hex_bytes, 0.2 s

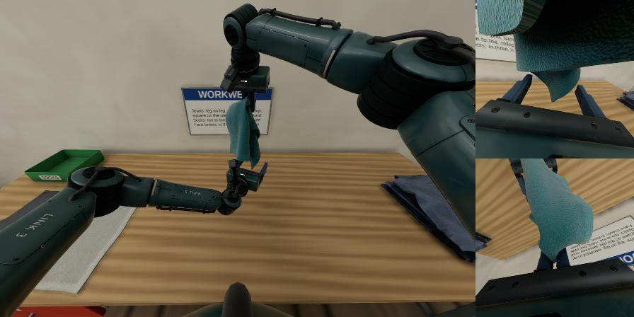R 39 156 505, 15 90 40, -94 0 34, 7. L 61 368 494, 42 0 91, 91 0 -42, 86. Base. Head 0 35. Camera 1430, 0 57 82, 100 0 0

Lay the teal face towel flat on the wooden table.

800800800800800800F2E7FF803803800800800935800800800800800
